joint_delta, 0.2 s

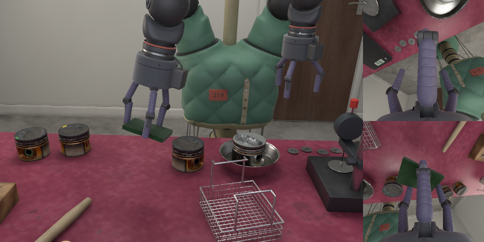R joints -2 49 9 62 -37 62 -24, 689 -225 169, 7 -21 -98, 68 -70 20, 66. L joints -9 17 20 108 -30 42 33, 458 133 169, 0 0 -100, 0 -100 0, 102. Torso joints 258. Camera 1347 -115 475, -91 -5 -41, -5 100 0

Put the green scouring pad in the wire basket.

R426544505470420517528499 L500499500501500500500500
